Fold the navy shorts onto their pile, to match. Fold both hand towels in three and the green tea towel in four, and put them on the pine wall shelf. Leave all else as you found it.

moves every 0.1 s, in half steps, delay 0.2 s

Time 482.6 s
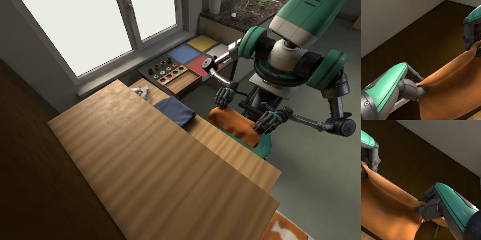C555 R542659374449526418491404475002t516535625i521552626m504553627r488545621l472548609e541691498 L575659344423526442524596511003t516465625i522448626m507447627r488455621l472451609e698695364

R485444484503500497500 L487442484503500499500
R485444484 L487442484
R487444484503500499500 L486442486501500496500
R488444487 L486444486501500496500
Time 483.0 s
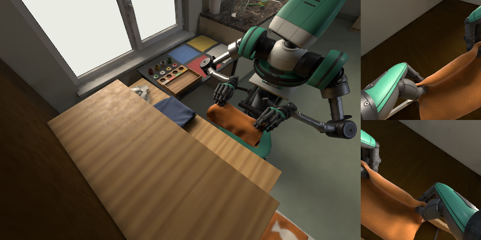C555 R538646370449528419490404473002t516535625i521552626m504553627r488545621l472548609e537686492 L571646340423528442525596513003t516465625i522448626m507447627r488455621l472451609e692690358

R488444487501500498500e480466473 L488442487
R487444489501500496500e482464474 L490442488503500499500
R487442489503500497500 L490440488503500499500
R491442490 L491440490503500499500
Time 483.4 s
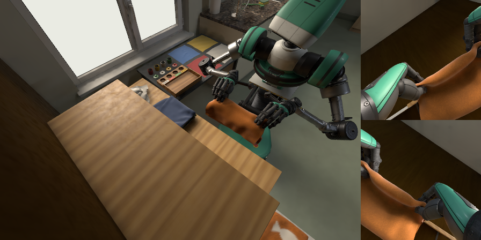C555 R536636367449529419489405472002t516535625i521552626m504553627r488544621l472548609e533680486 L569636337424530443527595514003t516465625i522448626m507447627r488455621l472451609e686683352

R491442490503500499500 L491442490503500497500e475458476
R491442490503500497500 L492442493503500497500
R491440490503500497500 L493440491503500497500
R493440491503500497500 L492438493503500497500
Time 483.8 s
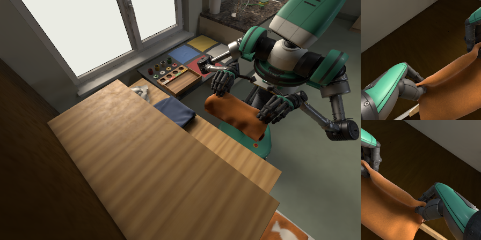C555 R534624365450532420487405470002t516535625i521552626m504553627r488544621l472548609e530673480 L566625335424533443529594516002t516465625i522448626m507447627r488455621l472451609e680675348

R494440493503500497500e489456477 L494440493503500497500
R495446496503500497500 L495446496503500497500
R495452496 L498452495
R497464497503500499500 L497462497503500499500
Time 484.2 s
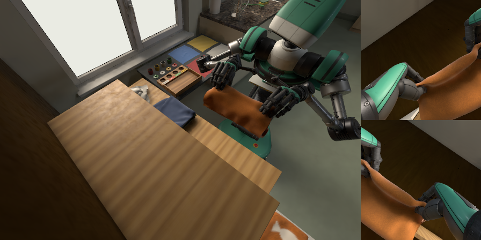C555 R532612363450535421485406468002t516535625i521552626m504553627r488544621l472548609e529665475 L565613333425536444531593518002t516465625i522448626m507447627r488455620l472451609e675667345

R497474497 L499474497
R498486499 L498486499
L500494500
hold
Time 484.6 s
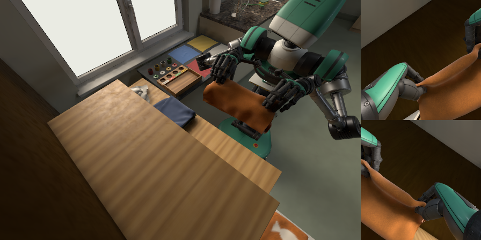C555 R531606363451537421484407466002t516535625i521551626m504553627r488544621l472548609e528661472 L564606333426537444532593520002t516465625i522448626m507447627r488455620l472451609e672664344

hold
hold
hold
hold
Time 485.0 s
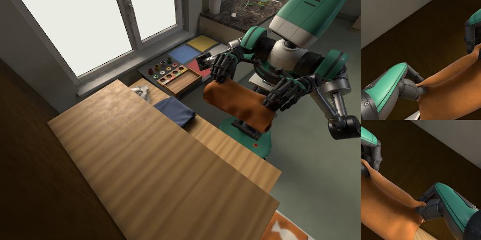C555 R531606363451537421484407467002t516535625i521551626m504553627r488544621l472548609e528661472 L564606333426537444532593520002t516465625i522448626m507447627r488455620l472451609e672664344

hold
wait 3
B501501500
B505502500
B510505500
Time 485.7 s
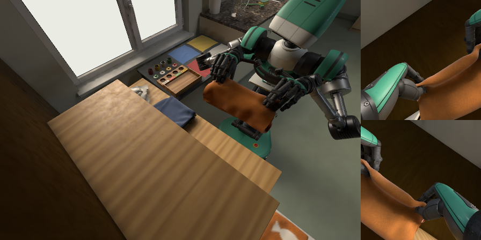C555 R531606363451537421484407467002t516535625i521551626m504553627r488544621l472548609e528661472 L564606333426537444532593520002t516465625i522448626m507447627r488455620l472451609e672664344

B516508500
B522512500
B528514500
B532516501
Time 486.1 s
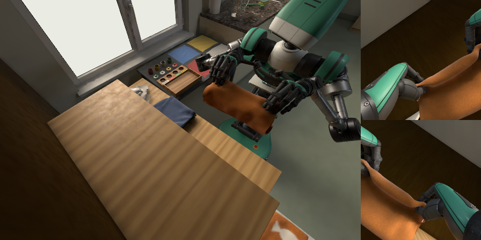C555 R530605357451537421484407467002t516535625i521551626m504553627r488544621l472548609e527661466 L562606327426537444532593520002t516465625i522448626m507447627r488455620l472451609e670664338

B535517501
B538519500
B540520500
B540521500
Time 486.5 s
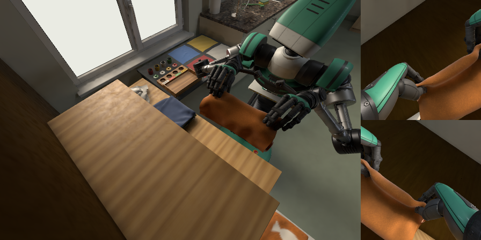C555 R524606339451537421484407467002t516535625i521551626m504553627r488544621l472548609e522661450 L557606309426537444532593520002t516465625i522448626m507447627r488455620l472451609e666664323

B540521501
B539520500
B537518500
B534517500
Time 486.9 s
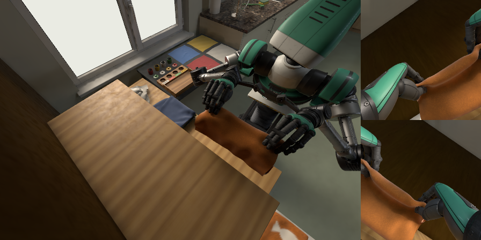C555 R521606323451537421484407467002t516535625i521551626m504553627r488544621l472548609e517661433 L554606293426537444531593520002t516465625i522448626m507447627r488455620l472451609e661664305

B530515501
B526513501
B520510500
B515508500
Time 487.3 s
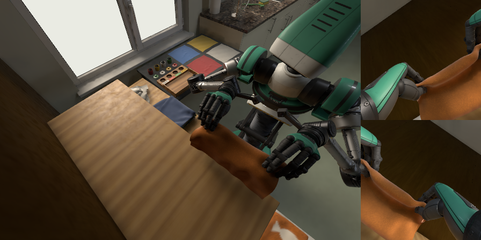C555 R517606309451537421484407466002t516535625i521551626m504553627r488544621l472548609e513661419 L550606279426537444532593520002t516465625i522448626m507447627r488455620l472451609e657664292

B508504500
hold
hold
hold
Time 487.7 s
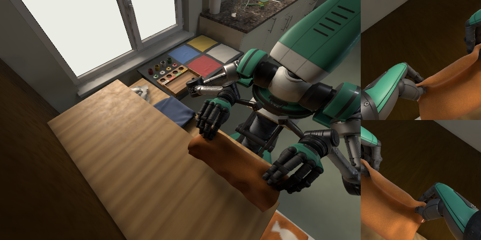C555 R515606305451537421484407466002t516535625i521551626m504553627r488544621l472548609e512661415 L548606275426537444532593520002t516465625i522448626m507447627r488455620l472451609e656664287

hold
hold
hold
hold
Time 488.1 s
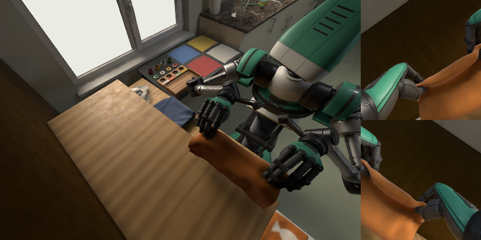C555 R515606305451537421484407467002t516535625i521551626m504553627r488544621l472548609e512661415 L548606275426537444531593520002t516465625i522448626m507447627r488455620l472451609e656664287

hold
hold
hold
hold
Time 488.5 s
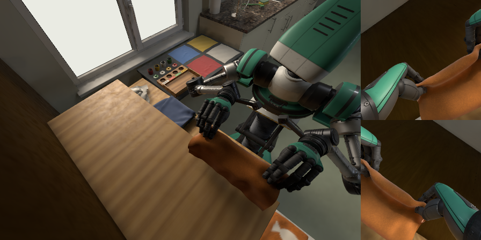C555 R515606306451537421484407467002t516535625i521551626m504553627r488544621l472548609e512661415 L548606275426537444531593520002t516465625i522448626m507447627r488455620l472451609e656664288

hold
hold
hold
hold
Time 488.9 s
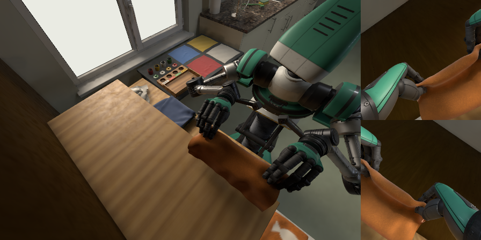C555 R515606305451537421484407467002t516535625i521551626m504553627r488544621l472548609e512661415 L548606275426537444531593520002t516465625i522448626m507447627r488455620l472451609e656664288

hold
hold
hold
hold
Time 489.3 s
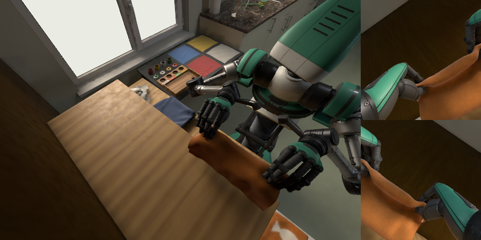C555 R515606305451537421484407467002t516535625i521551626m504553627r488544621l472548609e512661415 L548606275426537444531593520002t516465625i522448626m507447627r488455620l472451609e656664288

hold
hold
hold
hold
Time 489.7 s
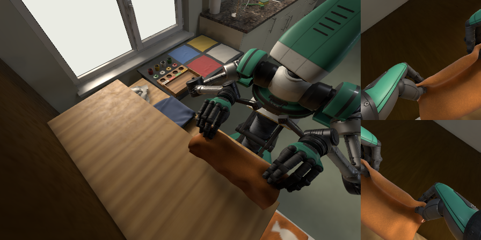C555 R515606305451537421484407467002t516535625i521551626m504553627r488544621l472548609e512661415 L548606275426537444531593520002t516465625i522448626m507447627r488455620l472451609e656664288

hold
hold
hold
R497500497 L497500497
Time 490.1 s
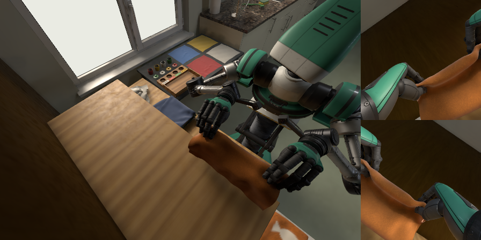C555 R515606305451537421484407467002t516535625i521551626m504553627r488544621l472548609e512661415 L548606275426537444531593520002t516465625i522448626m507447627r488455620l472451609e656664288

R490500492501500498500 L490500492501500498500
R484500485 L484498485
R480498480503500499500 L480498480503500499500
R475498476503500497500 L475498476503500497500
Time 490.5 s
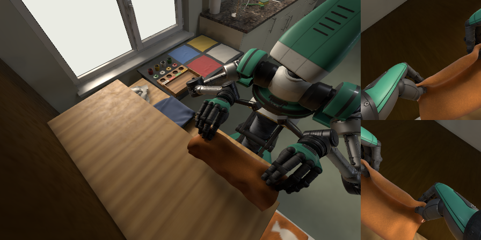C555 R513606303451538421483407466002t516535625i521551626m504553627r488544621l472548609e512661414 L546606273426538444532592520002t516465625i522448626m507447627r488455620l472451609e655663288

R471498474503500497500 L472500472503500497500
R470500472503500497500 L471498470503500497500
R470500472503500497500 L470500472503502497500
R470500472503500497500 L470500472503502497500
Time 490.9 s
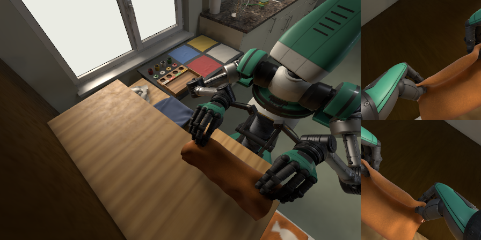C555 R508606298452540422482409464002t516535625i521551626m504553627r488544620l472548609e513660411 L541606268427541445534591522002t516465625i522448626m507447626r488455620l472451609e650662288

R473502471503500497500 L473500471503500497500
R473500471501500496500 L473498471503500497500
R470500472501500496500e504484484 L473500471503500497500
R471500470503500497500 L470500472
